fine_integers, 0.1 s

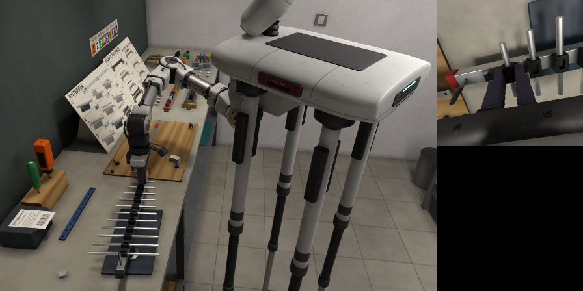R 404 351 105, -1 1 -100, -68 74 1, 15. Base. Camera -476 970 917, 55 -64 -53, -74 -67 4
40360,35060,10503,11369,-29264,-151,1490,0,0,0

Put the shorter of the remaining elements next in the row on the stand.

40370,35045,10318,11371,-29242,-178,2990,-2,-4,-1
